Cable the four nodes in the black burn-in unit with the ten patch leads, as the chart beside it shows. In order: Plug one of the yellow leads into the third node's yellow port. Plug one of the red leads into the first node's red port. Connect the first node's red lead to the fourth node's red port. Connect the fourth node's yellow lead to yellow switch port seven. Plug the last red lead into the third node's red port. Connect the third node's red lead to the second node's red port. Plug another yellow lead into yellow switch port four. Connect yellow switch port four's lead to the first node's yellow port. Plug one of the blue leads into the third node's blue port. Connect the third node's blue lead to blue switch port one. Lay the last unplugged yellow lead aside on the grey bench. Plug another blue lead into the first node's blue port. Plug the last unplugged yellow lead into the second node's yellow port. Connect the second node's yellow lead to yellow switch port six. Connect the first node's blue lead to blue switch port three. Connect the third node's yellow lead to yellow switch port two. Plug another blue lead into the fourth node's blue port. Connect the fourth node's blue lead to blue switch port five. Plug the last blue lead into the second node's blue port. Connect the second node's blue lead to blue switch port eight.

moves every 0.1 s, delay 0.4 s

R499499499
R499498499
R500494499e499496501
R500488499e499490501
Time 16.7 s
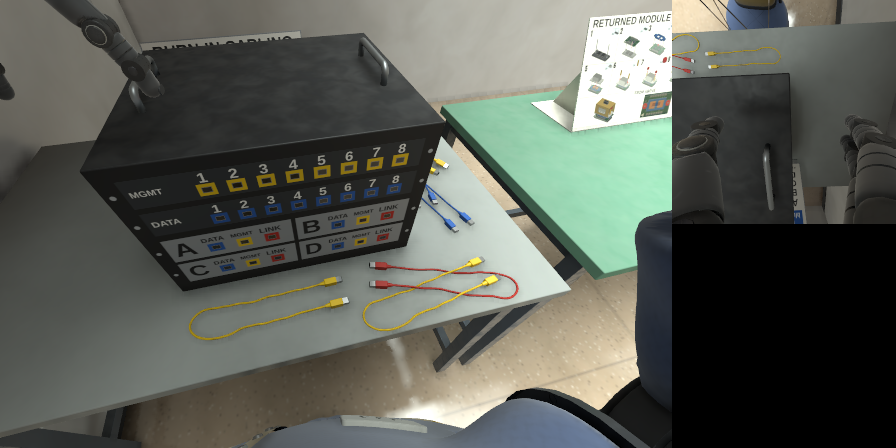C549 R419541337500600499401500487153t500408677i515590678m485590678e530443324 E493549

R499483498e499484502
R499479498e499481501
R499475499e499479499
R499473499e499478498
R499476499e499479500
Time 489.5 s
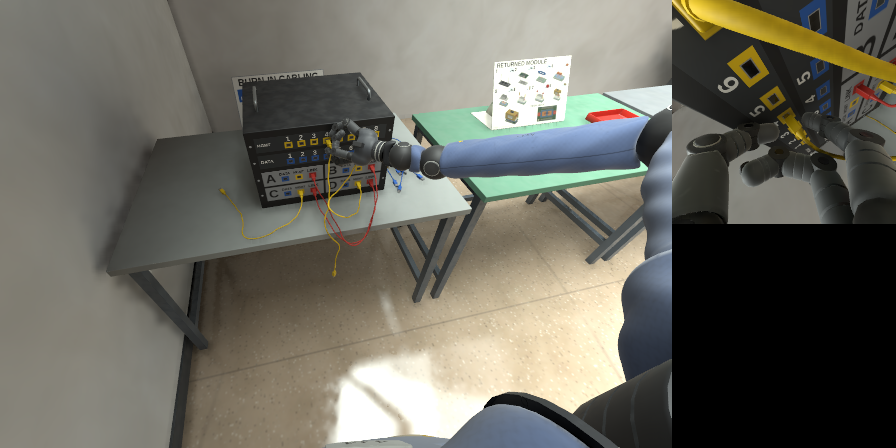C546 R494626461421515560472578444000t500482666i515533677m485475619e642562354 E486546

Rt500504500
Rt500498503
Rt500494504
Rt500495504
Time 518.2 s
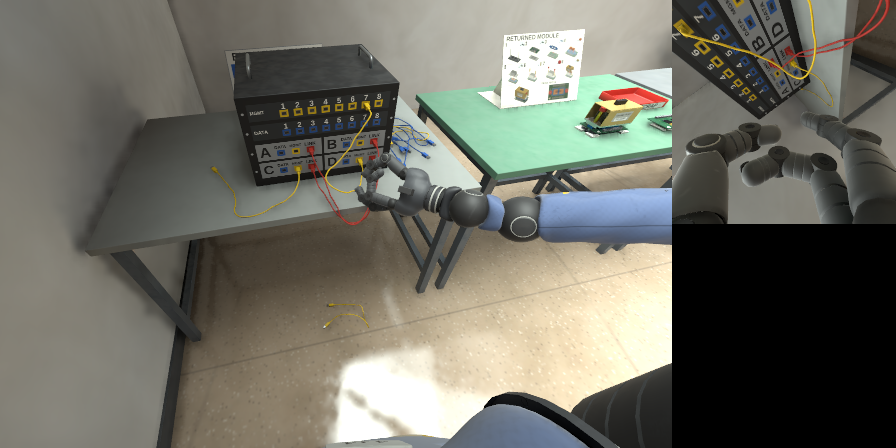C546 R516615396421516560472577442000t500485662i515530678m485475619e678558310 E486546

R499500498
hold
hold
hold
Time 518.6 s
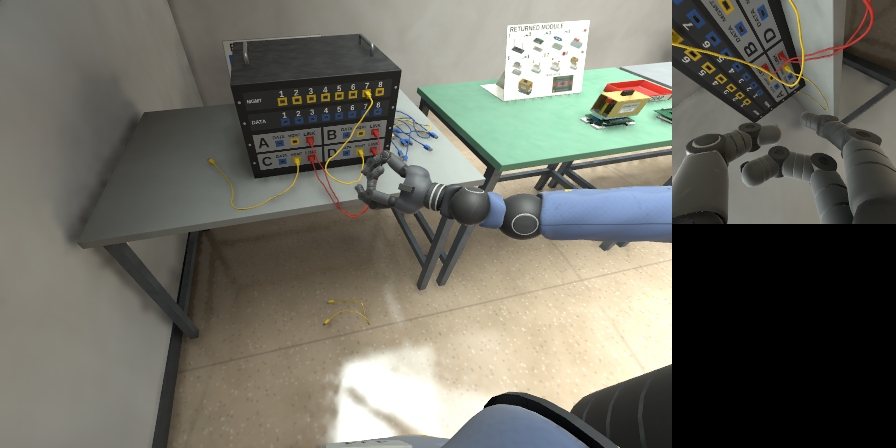C546 R516613396421516560472577442000t500485662i515530678m485475619e679557309 E486546

R502507494498500500500
R504517488495500499500
R507529483490499499500
R509539480487499499500
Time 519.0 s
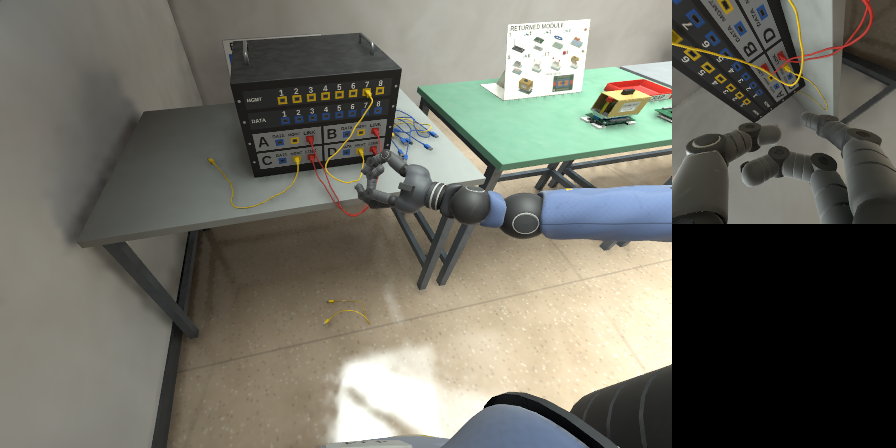C546 R516613396421517560472577442000t500485662i515530678m485475619e679558309 E486546

R510550483484499498500
R511557487481499497500
R511560490480499497500e498500506
R511560491480500497500
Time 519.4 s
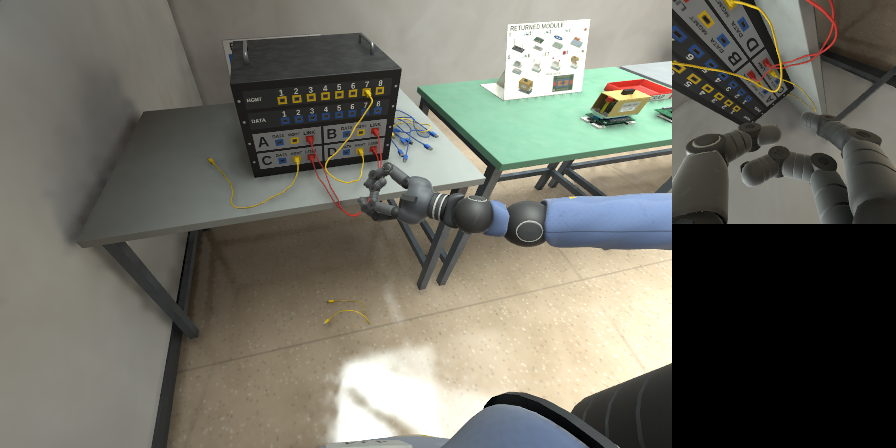C546 R518622391421523557473570434000t500485662i515530678m485475619e680559307 E486546

R509560492480501498500
R508561493480502498500
R505561496482503498500e485507527
R501562499483504499500
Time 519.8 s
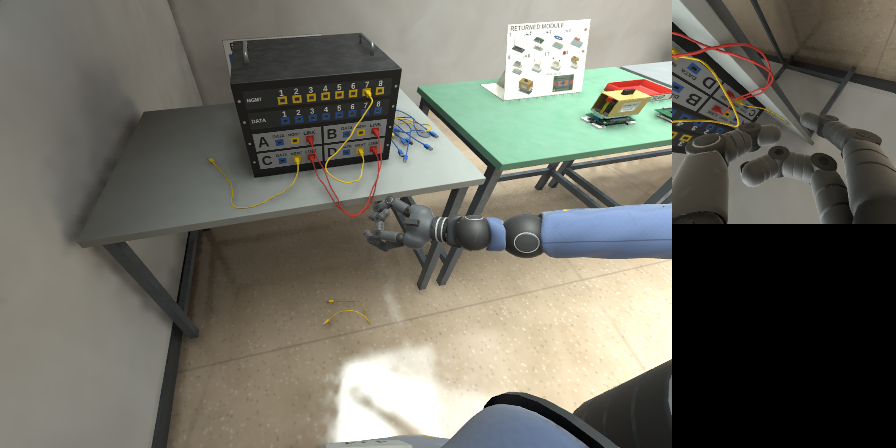C546 R523648385422540548475551418000t500485662i515531678m485475619e680561307 E486546

R499561500485505499500
R499563499485505499500e477521531
R499562499485506500500e475522531
R499562500485508501500e476524528
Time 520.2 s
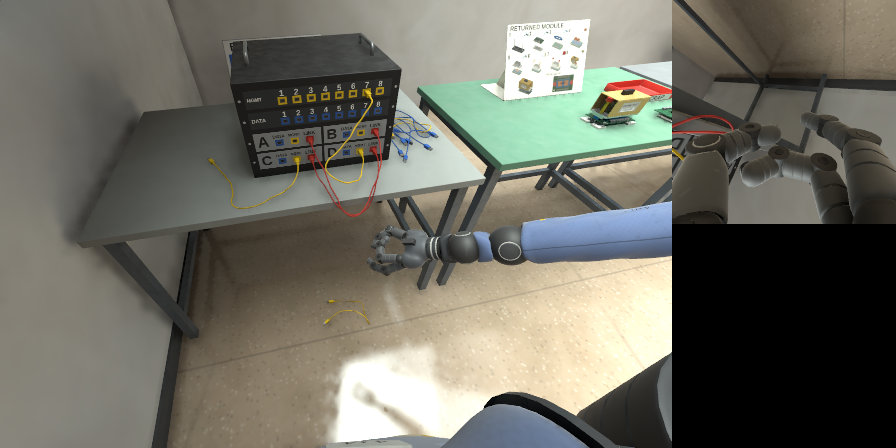C546 R526675383424553537473527407000t500485662i515531678m485475619e675564316 E486546

R499561500485509502500e475528525
R499562500484509502500e474532522
R499563503485510503500e473537519
R499562505486511503500e472538517
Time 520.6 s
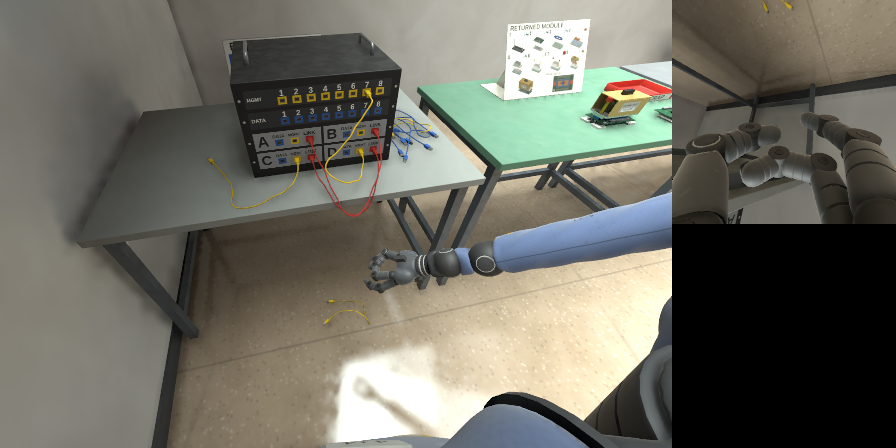C546 R526702383426560531465505406000t500485662i515531678m485475619e665572329 E486546

R498561508487511502500
R497559512488510501500
R495560517489511501500e466544511
R493558521490511501500e464542510
